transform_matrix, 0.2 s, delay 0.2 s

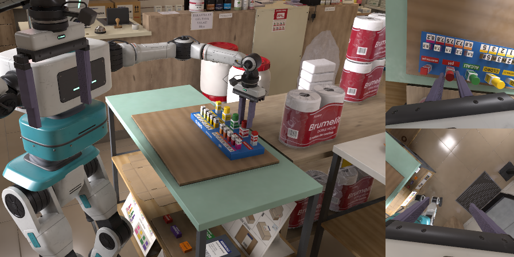R 410 -332 458, 0 0 -100, 0 -100 0, 128. L 507 517 98, -1 0 -100, -94 33 1, 35. Base. Camera 986 -835 788, -42 79 -45, 87 49 3
right matrix: 1.000 -0.001 0.000 0.410 -0.001 -1.000 0.000 -0.332 0.000 0.000 -1.000 0.458; gripper: 0.128
left matrix: -0.331 -0.944 -0.005 0.507 -0.944 0.331 0.002 0.517 0.000 0.006 -1.000 0.098; gripper: 0.035
base: 0.000 0.000 0.000

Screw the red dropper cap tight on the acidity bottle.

right matrix: 1.000 -0.001 0.000 0.410 -0.001 -1.000 0.000 -0.332 0.000 0.000 -1.000 0.457
left matrix: 0.577 -0.816 -0.005 0.506 -0.817 -0.577 -0.003 0.516 0.000 0.006 -1.000 0.097
